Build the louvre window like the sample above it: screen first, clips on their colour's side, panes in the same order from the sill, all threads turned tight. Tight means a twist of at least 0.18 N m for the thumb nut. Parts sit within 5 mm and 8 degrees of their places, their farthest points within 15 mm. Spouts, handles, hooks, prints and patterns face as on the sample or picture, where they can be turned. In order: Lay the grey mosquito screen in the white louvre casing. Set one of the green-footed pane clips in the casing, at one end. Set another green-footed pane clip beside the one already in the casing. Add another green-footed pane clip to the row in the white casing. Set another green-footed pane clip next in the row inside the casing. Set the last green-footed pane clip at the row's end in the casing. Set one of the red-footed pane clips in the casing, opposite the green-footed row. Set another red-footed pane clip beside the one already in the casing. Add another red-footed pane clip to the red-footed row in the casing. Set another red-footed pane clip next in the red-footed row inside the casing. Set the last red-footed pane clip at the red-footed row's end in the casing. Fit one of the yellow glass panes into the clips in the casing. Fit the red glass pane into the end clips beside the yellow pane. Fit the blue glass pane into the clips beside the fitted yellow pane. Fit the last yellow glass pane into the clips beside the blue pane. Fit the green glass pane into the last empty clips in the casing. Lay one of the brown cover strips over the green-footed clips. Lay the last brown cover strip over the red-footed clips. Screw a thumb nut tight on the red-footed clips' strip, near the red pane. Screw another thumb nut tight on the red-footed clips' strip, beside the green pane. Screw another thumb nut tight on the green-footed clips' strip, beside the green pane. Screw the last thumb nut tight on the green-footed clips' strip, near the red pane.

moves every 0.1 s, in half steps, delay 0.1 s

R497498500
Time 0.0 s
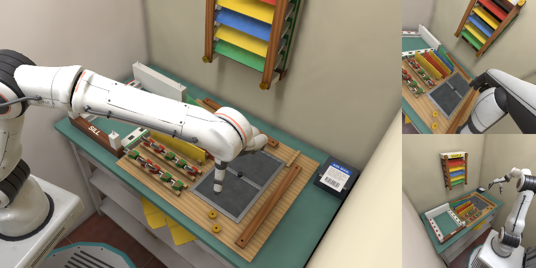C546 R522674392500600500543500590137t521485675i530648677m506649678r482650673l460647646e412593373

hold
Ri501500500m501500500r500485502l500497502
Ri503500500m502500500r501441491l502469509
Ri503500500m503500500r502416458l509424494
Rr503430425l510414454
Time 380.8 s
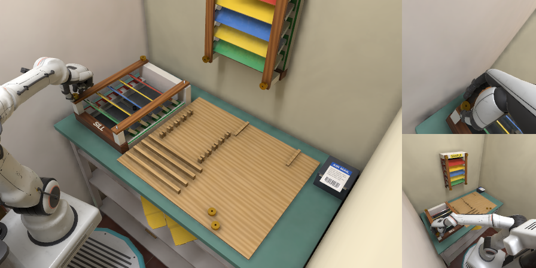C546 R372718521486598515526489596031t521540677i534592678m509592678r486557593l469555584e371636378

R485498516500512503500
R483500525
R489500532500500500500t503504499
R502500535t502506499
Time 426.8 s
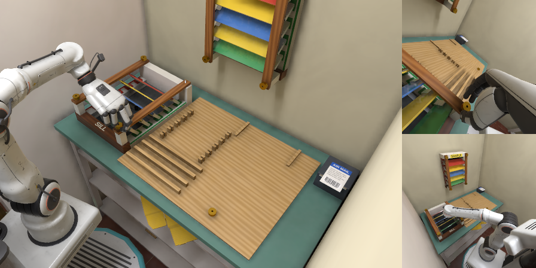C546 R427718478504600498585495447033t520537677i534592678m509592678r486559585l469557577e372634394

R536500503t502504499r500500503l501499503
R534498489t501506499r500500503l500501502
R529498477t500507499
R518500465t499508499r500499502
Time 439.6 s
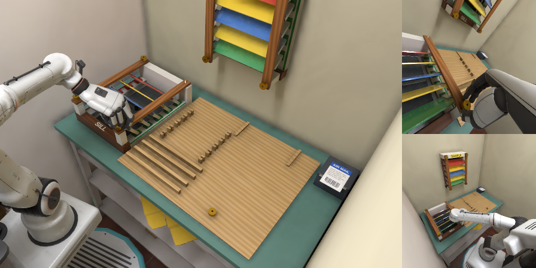C546 R424719477507600500599493487028t521542676i534591678m509592678r486557594l470555585e369637378

Rt500499500i500494500m500495500
Rt500499500i500494500m500500499r500500499
Rt500504499i500498499m500498499
Rt501514497i499494498m500493498r500500497l500501497
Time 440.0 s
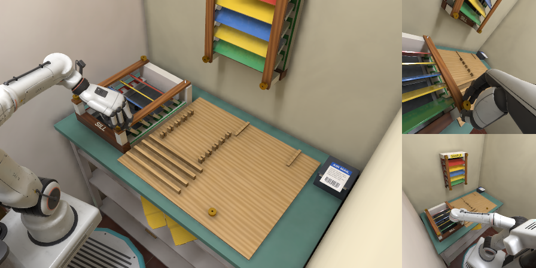C546 R424719477507600500599493487024t521541677i534585679m509588678r486557594l470555585e369637377

Rt502524493i498490496m500488496r500500496l500500496
R498498499500502500500t502526491i497487495m499487494r500500496l501500496
R500498500500516500500t502520494i498490496m499489495r500500496l501501496
R500498500500532500500t501520494i498489496r500500496l501501496
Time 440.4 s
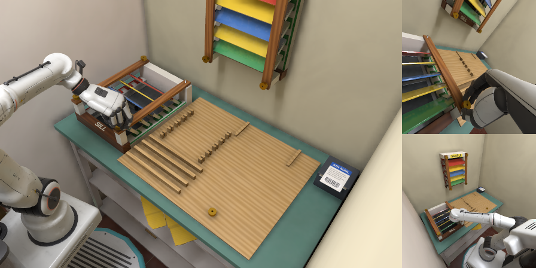C546 R424719477507600500599493486019t522546676i534584678m509587678r486557590l470556581e369637378

R500498500500538500500t501519494r500501496
R500498500500538500500t502522493i498488496m500488495r500501496l500501497
R500498500500538500500t503525491i497487495m500487494r500501496l500501497
R500498500499538502500t503528490i497486495m499485493r500501496l500501497
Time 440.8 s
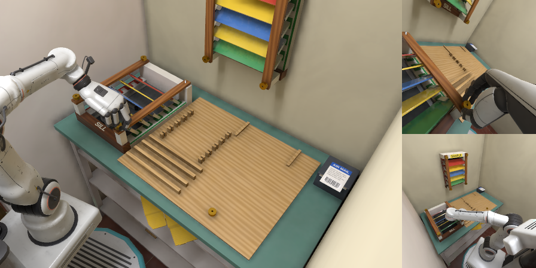C546 R424719478507600498590493457018t521546676i534584678m509587678r486558585l470557576e371634390

R500498500499538502500r499501497l500501497
R500498500500538500500r499501497
R501498498500538500500r499502498l500501498
R501498498499538502500
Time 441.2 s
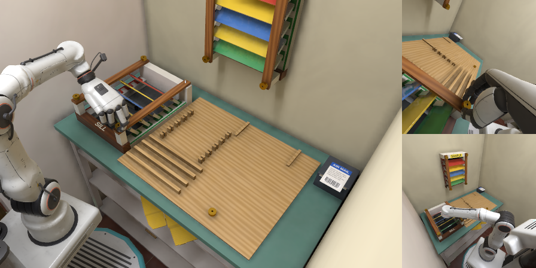C546 R424719478506600497574493433018t521546676i534584678m508587678r486559581l469559573e373634401

R498498499499538502500
R498498499500536500500r500502499
R500498497500536500500
R500498497499536502500
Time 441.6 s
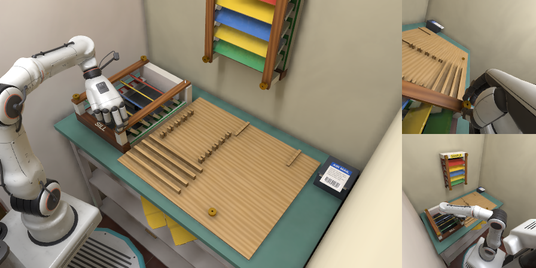C546 R424719478505600495555493416018t521547676i534584678m508587678r486560580l469559572e375635408

R498498499499522502500
hold
hold
Rt502520493i498489496m500489495
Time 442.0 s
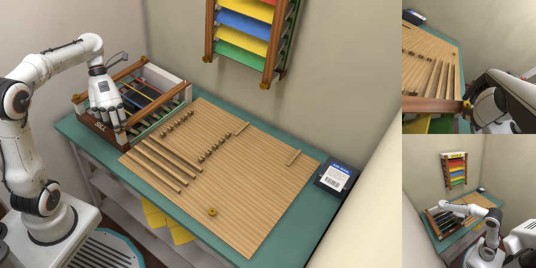C546 R424719478503600494539493408019t521546676i534584678m508587678r486561579l469559572e377635413

Rt501507498i499496499m500496499
Rt500499500i500501500m500501500
Rt500499500i500501500m500501500
Rt500499500i500502500m500502500
Rt500498500i500502500m500502500
Rt500494500i499507500m500505500r500499502l500499502
Rt500492500i499510499m500506499
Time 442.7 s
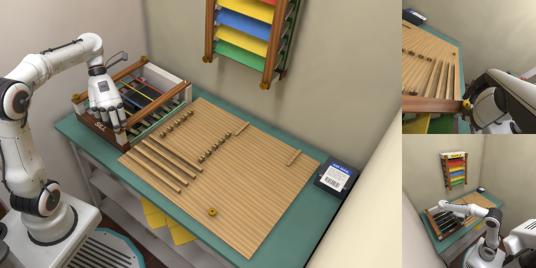C546 R424719478503600494540493408024t521544676i535587678m508589678r486561579l469559572e377635413

Rt500495501i499508500m501505500r500497508l501497507
Ri500503500r500498505l501498505
Rr500496506l501498508
Rr500497505
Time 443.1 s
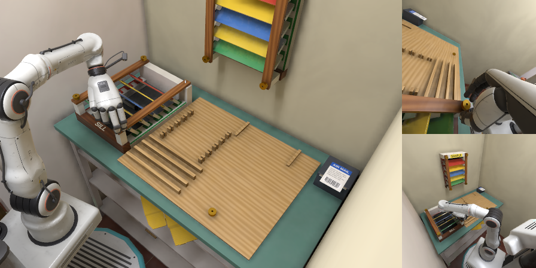C546 R424719478503600494540493409038t521537677i534596678m509596678r486558586l469556578e377635413

Rl501500505
Rr500500503
Rr500501502
R501498498500498500500r500501502
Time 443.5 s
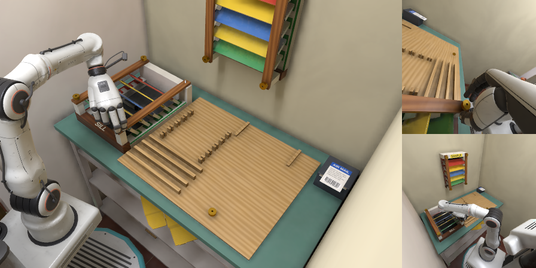C546 R424719478503600494540493409038t521537677i534596678m509596678r486555592l470556584e377635413

R501498498500486500500r500501502
R500500497500474500500
R498500496500468500500
R498498499501466498500
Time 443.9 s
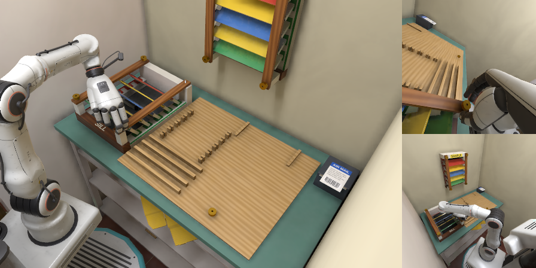C546 R424719477504600494554493416038t521537677i534596678m509596678r486557594l470556584e375635409

R498498499501466498500
R500498497500466500500
R501498498500466500500
R501498498500468500500
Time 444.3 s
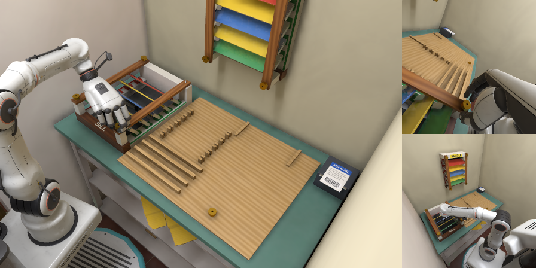C546 R424719477505600495572493431038t521537677i534596678m509596678r486557594l470556584e373634402

R500498497502468501500
R498498499503468500500
R500498497501466498500
R500500497500468500500
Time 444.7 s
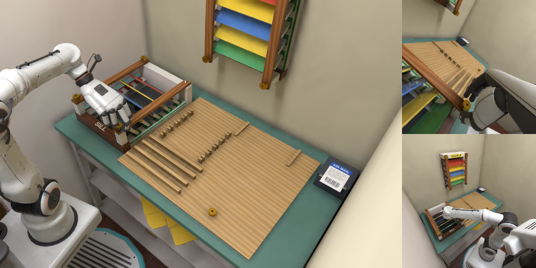C546 R424719478506600497587493452038t521537677i534596678m509596678r486557594l470556584e372634393

R500500497500468500500
R500498497501468498500
R501498498501468498500
R501498498502470501500
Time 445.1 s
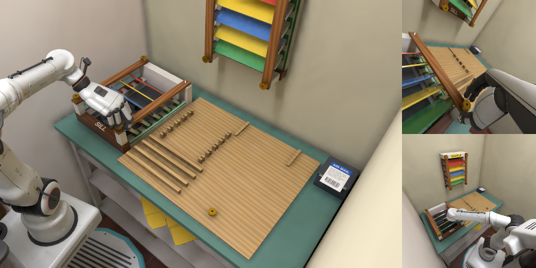C546 R424719477507600499597493478038t521537677i534596678m509596678r486557594l470556584e370636381

R500500497502482501500
R500498497501494498500
R500498500
hold
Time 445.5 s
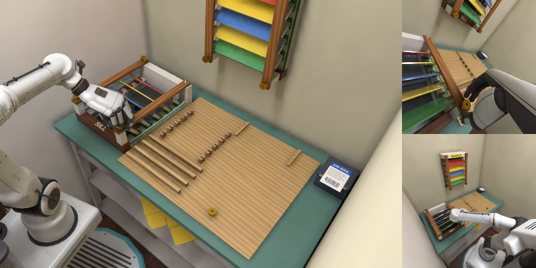C546 R424719477507600500599493487038t521537677i534596678m509596678r486557594l470556584e369637377

hold
R502500501t500502500
Rt501509498i499497499m500496499r500501499l500500499
Rt500503500i500498500m500498500r500501500l500499500
Rt500506499i500498500m500497499
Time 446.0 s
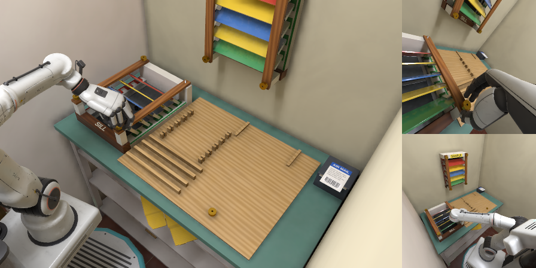C546 R424719477507600500599493487030t522543676i533594677m509593677r486557593l470556584e369637377

Rt501513497i499494499m500494498r500501497l501500497
Rt502522493i499489497m499490496r500500496
Rt502522493m499491497r500500496l501501496
Rt503531488i499489496m499488495r499500496l501501496
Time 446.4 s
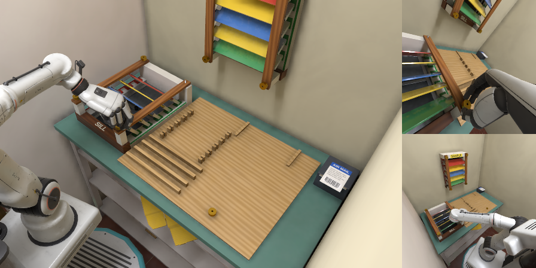C546 R424719477507600500599493486021t522547675i533588676m508589676r486557590l470556581e369637377

R503496500500508500500r499500496
R503496500500524500500t503532488i498488497m500487495r500501496l500501497
R504496501500536500500m500486495r500501496l500501497
R503498500500538500500t503532488i498487497r500501496l500501497
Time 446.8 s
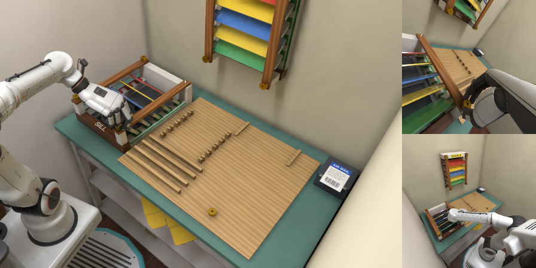C546 R424719478507600499596493471019t522548675i533587677m509588676r486558585l470557576e370635383

R504498498500538500500r500501496l500501497
R504498498499538502500
R504498498499540502500r499501497l500501498
R503498497500540500500
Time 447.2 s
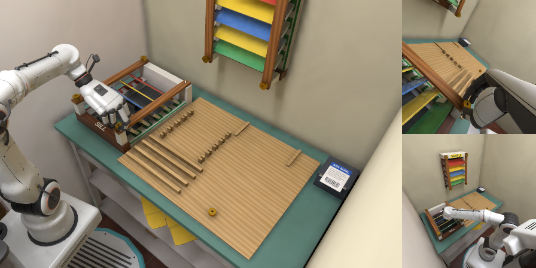C546 R424719478506600498585494448019t522547675i533587677m509588676r486559581l469558573e371634392

R503498497500538500500r499502498l500501499
R503498497499540502500
R503498497499540502500
R503498497499538502500
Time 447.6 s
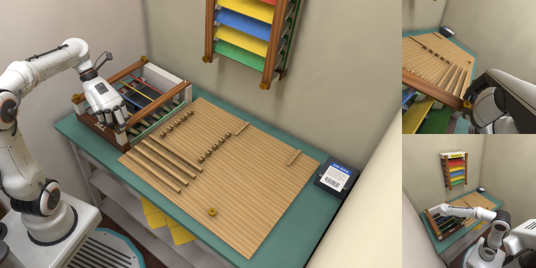C546 R424719478505600496566494425019t522547675i533587677m509588676r485560579l469560572e373634402

R503498497500538500500
R501498496500538500500
R501498496499530502500
R500498497499514502500
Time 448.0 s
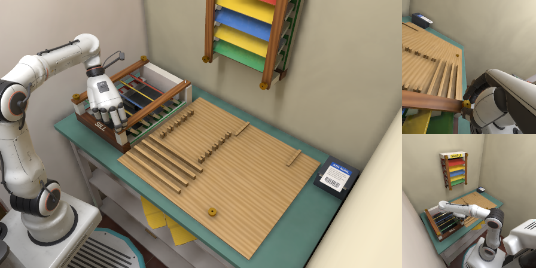C546 R424719478504600495542494409019t522547675i533587677m509588676r485561579l468560572e376635412

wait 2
Rt502517495i499494498m500493497
Rt499500500i500499500m500499500
Rt500499500i500501500m500501500
Rt500499500i500502500m500502500
Rt500499500i500502500m500502500
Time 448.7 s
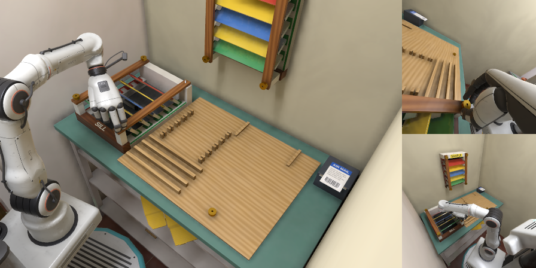C546 R424719478503600494540493409023t522544676i534588677m509589677r485561579l468560572e377635413

Rt500499499i500503500m500503500
Rt500494499i500506500m500505500r500500504l501497503
Rt500492500m500504500r500498505l500498504
Rt500495501i500503501m500502501r500497510l501497508
Ri500501501m500501501l501499505
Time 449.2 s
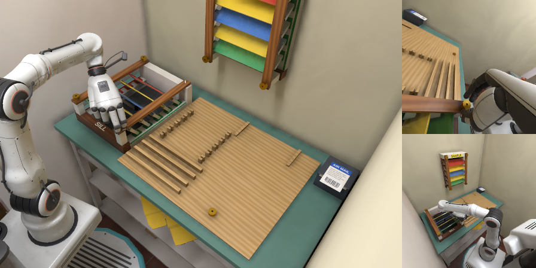C546 R424719478503600494540493409036t522538676i534594677m509595677r485559584l468557576e377635413

Rr500500505
Rr500500503l501500502
Rr500500503l501500502
Ri500501500r500500503l500500502
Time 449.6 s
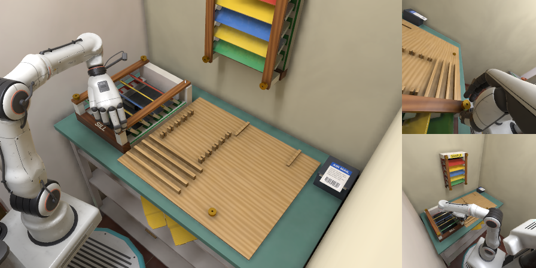C546 R424719478503600494540493409037t522537676i534595678m509595678r486558591l469556581e377635413

Rr500500502l500500503
Ri500499500l501499503
Rt500509498i499494499m500496499r500500499l501500501
Rt500502500i500497500m500498500r500500501l501500501
Rt500506499i500497499m500497499r500499500l500500499
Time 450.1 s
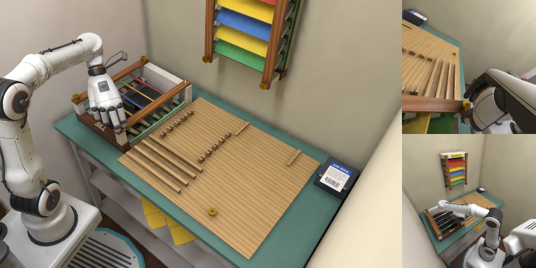C546 R424719478503600494540493409029t522542675i533591678m509593677r486558593l470556584e377635413

Rt501517496i499492498m499492498r500500497l500500497
Rt500499500i500499500m500500501r500499500l501500500
Rt501507498i500496499m500497499r500500498l501500499
Rt499494501i501504501m500503501r500500502l500500502
